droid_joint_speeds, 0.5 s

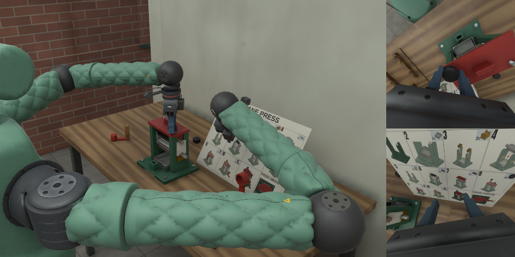R joints 96 65 -86 125 -112 76 58, 736 -292 204, 57 6 -82, 9 -100 -1, 58. L joints 94 26 -81 108 -84 99 -155, 682 -43 206, 0 0 -100, 85 53 0, 35. Torso joints 569. Base. Camera -270 -845 784, 73 54 -42, 60 -80 0

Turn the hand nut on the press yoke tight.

[0.00, 0.00, 0.00, 0.00, 0.00, 0.00, 0.00, 0.47, 0.01, -0.01, 0.00, -0.01, 0.01, 0.00, 0.14, 0.58, 0.000, 0.000, 0.000, 0.000]
